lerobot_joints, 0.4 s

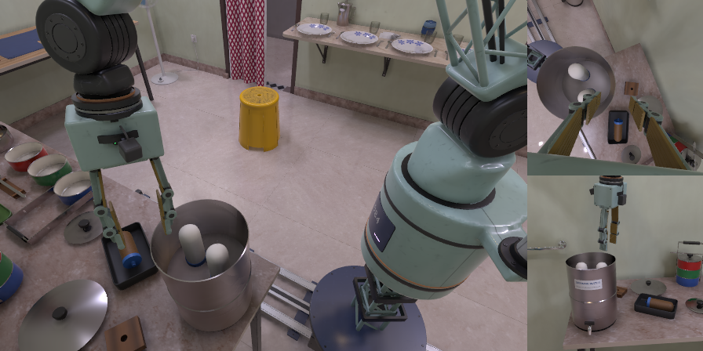R joints -7 31 118 22 30 50, 687 142 341, 3 19 -98, 88 46 12, 72. Torso joints 267. Camera 457 473 799, -1 -72 -69, -100 1 0
{"j1.pos": -6.8, "j2.pos": 30.6, "j3.pos": 118.2, "j4.pos": 21.8, "j5.pos": 29.9, "j6.pos": 50.0, "grip.pos": 41, "t1.pos": 267.1}

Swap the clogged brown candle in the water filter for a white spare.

{"j1.pos": -0.8, "j2.pos": 36.9, "j3.pos": 109.3, "j4.pos": 41.3, "j5.pos": 34.8, "j6.pos": 42.3, "grip.pos": 42, "t1.pos": 267.1}
